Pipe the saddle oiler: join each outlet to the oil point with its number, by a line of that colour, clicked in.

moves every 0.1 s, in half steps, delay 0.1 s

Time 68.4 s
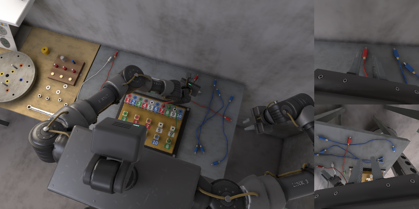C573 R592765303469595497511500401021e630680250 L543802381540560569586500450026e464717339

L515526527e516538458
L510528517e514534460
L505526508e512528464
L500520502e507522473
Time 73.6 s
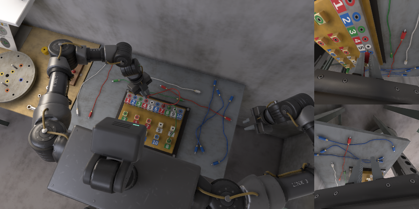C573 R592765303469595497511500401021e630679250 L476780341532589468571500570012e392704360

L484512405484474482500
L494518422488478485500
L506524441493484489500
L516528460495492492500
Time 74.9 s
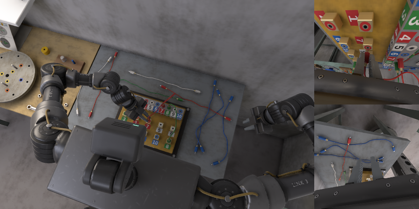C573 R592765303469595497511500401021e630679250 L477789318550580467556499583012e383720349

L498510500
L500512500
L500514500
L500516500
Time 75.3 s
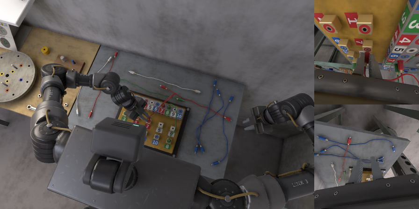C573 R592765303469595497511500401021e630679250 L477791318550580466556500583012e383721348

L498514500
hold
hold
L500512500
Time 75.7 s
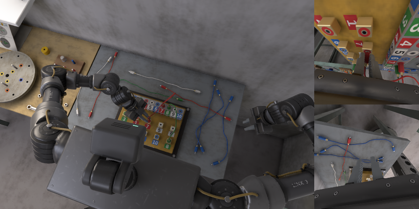C573 R592765303469595497511500401021e630679250 L477792318551579466556499583012e382721348

L500516502
L500520502
L500520502
L498520502
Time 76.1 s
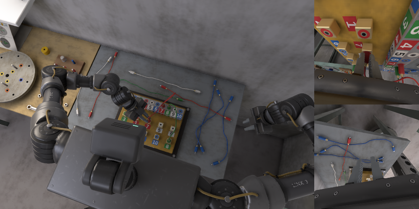C573 R592765303469595497511500401021e630679250 L477793318551579466556500583012e383722348

hold
L498520502502498504500
hold
hold
L498508502
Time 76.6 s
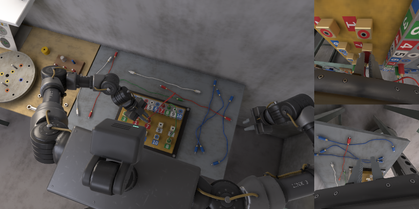C573 R592765303469595497511500401021e630680250 L477793318551579466556499583012e382722347

L498498502
L498496502
hold
hold
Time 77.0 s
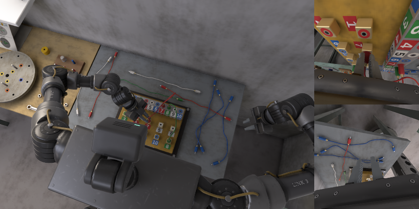C573 R592765303469595497510500401021e630680250 L477793318550580466556500583012e383722348

hold
hold
L498498502500500500510
L500500502
hold
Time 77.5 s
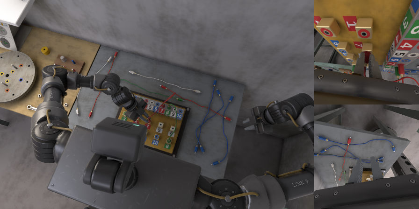C573 R592765303469595497511500401021e630679250 L477793318550580466556500583017e383722348

hold
hold
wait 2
L496494500
L490484505
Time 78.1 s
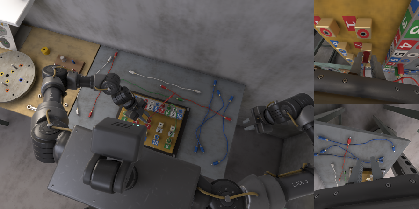C573 R592765303469595497511500401021e630679250 L477793319550580467556500583022e383721348

L483470510
L477458515
L472452519
L464450524
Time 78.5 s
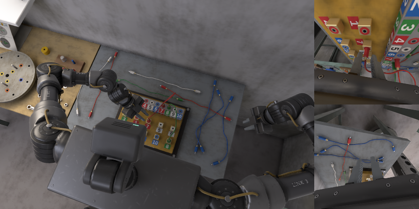C573 R592765303469595497511500401021e630679250 L472784322550580467556499583022e378716349

L453456531
L446466542500500502500
L449478554505500508500
L459486565510500515500
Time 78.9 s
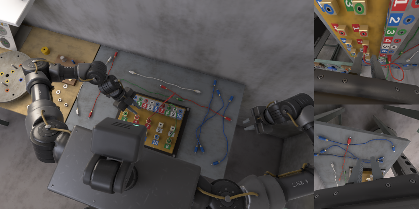C573 R592765303469595497511500401021e630679250 L462778330548582468556500583022e369707349

L478496575515500523500
L491502583519498528500
L501506584522498532500e571466547
L503506584522498534500
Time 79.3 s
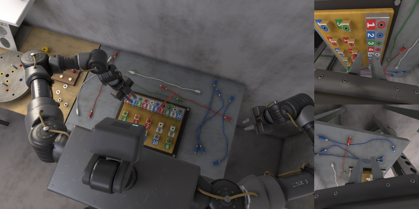C573 R592765303469595497511500401021e630680250 L459778346533592479555500583022e377700356

L502508578522498536500
L500510572522496536500e591460538
L499512564522496534500e596448536
L499512563524494534500e602442531
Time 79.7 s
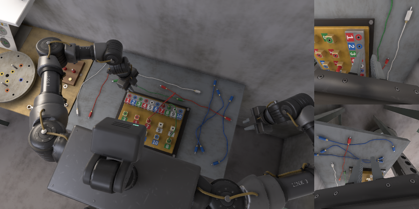C573 R592765303469595497511500401021e630679250 L459780362509599494553500585022e396692364

L498514559522494534500e607450523
L498516557522494536500e614456514
L498518555522494536500e623462505
L498518553522496536500e620480495
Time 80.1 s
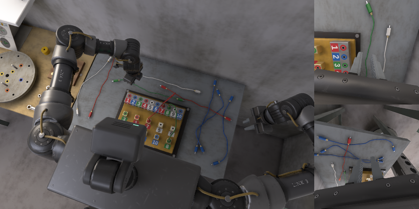C573 R592765303469595497511500401021e630679250 L459784375481598511549500587022e419683368

L499520548520498534500e609510484
L499522546520498534500e606528476
L497526545520498536500
L497528543520498536500
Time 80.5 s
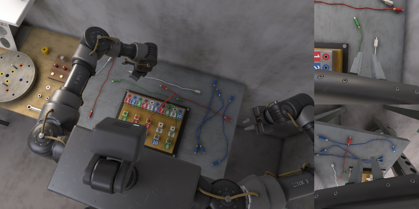C573 R592765303469595497511500401021e630680250 L458788385458588523547500588022e441687363

L498528538518498532500
L500532534515498531500
L497536525513498523500
L498540514508500515500
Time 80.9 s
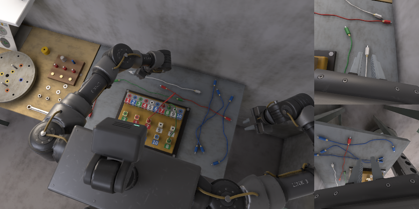C573 R592765303469595497511500401021e630680250 L458794392442575531546499589022e459700352

L497534506
L498526500
L496514500
hold
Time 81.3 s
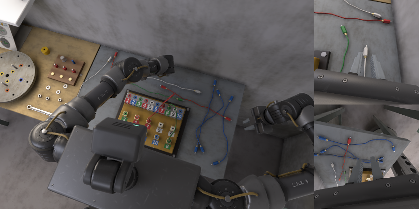C573 R592765303469595497511500401021e630680250 L458799393441574531546500589022e463707347

L500502498
hold
hold
L490508503500500500504e490516499
